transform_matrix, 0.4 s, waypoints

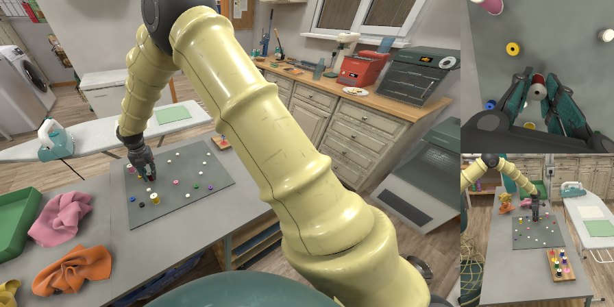R 752 125 54, 1 0 -100, -5 -100 0, 24. Base. Camera 130 -30 626, 71 -28 -65, -37 -93 0
matrix: 0.999 -0.052 0.006 0.752 -0.052 -0.999 -0.002 0.125 0.006 0.002 -1.000 0.054; gripper: 0.024
base: 0.000 0.000 0.000

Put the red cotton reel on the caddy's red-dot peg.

matrix: 0.999 -0.052 0.005 0.803 -0.052 -0.999 -0.001 -0.022 0.005 0.000 -1.000 0.102; gripper: 0.001
